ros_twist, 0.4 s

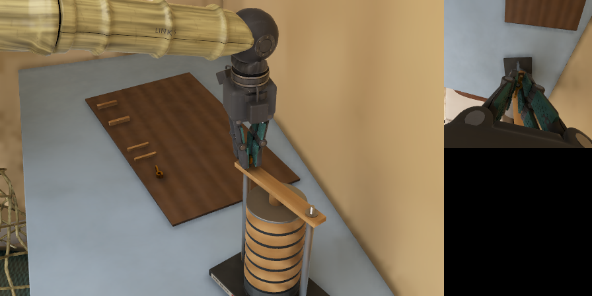R 792 -395 297, 0 1 -100, 97 25 0, 12. Base. Camera 693 -1276 942, 5 81 -58, 100 -6 0

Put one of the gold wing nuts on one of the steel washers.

twist: {linear: {x: 0.000, y: 0.003, z: 0.000}, angular: {x: -0.02, y: 0.02, z: -1.97}}
gripper: {position: 0.000}
cmd_vel: {linear: {x: 0.000, y: 0.000}, angular: {z: 0.000}}
